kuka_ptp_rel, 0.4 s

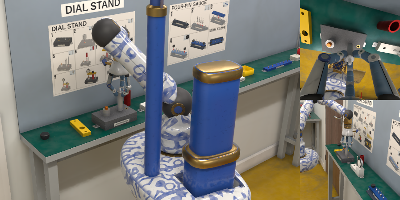R joints -67 44 -83 114 49 68 59, 452 47 124, 0 1 -100, -10 -100 -1, 16, tips 0 -16 146, 14 8 146, -14 8 146. Torso joints 476. Base. Camera -1149 717 895, 81 -41 -42, -44 -90 2

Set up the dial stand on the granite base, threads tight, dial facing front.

PTP_REL {A1 -0.81, A2 10.11, A3 -7.47, A4 0.27, A5 8.18, A6 8.17, A7 43.40}
GRIP(1.3)
SET_middle({middle_x -0.8, middle_y -1.4, middle_z 0.1})
